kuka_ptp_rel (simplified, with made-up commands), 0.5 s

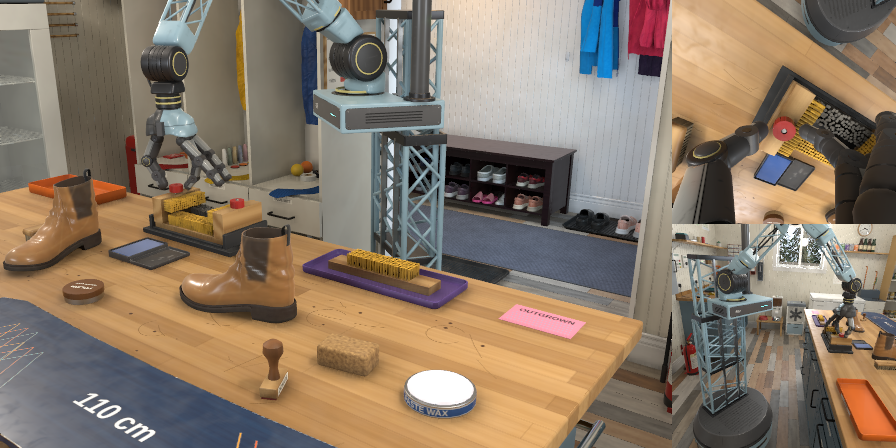R joints -13 42 26 102 -26 42 -102, 624 360 122, -1 0 -100, -91 42 1, 41, tips 0 -34 176, 30 119 162, 0 31 178, -30 121 160. Torso joints 634. Base. Camera 648 2029 530, -23 -92 -31, -97 25 -1

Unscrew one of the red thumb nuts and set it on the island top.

PTP_REL {A1 -9.88, A2 -2.21, A3 -13.35, A4 0.15, A5 13.05, A6 -2.44, A7 44.59}
GRIP(40.5)
SET_index({index_x 0.0, index_y 1.7, index_z -1.3})
SET_ring({ring_x 0.0, ring_y 2.3, ring_z -2.1})
